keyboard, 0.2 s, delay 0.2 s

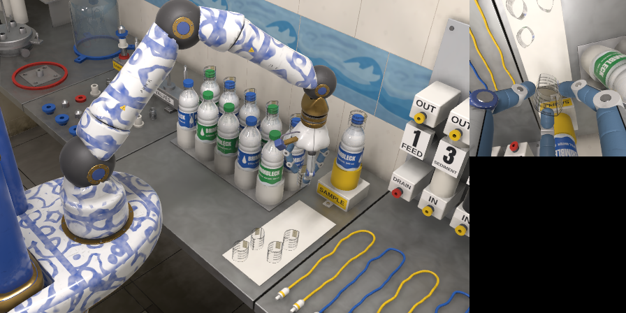R 204 836 1004, 0 100 0, -3 0 100, 34, tips 0 -25 147, 21 12 147, -22 12 147. Base. Camera 1027, 2 62 78, 100 -4 0

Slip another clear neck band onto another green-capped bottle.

> a16 r35 w25 x15
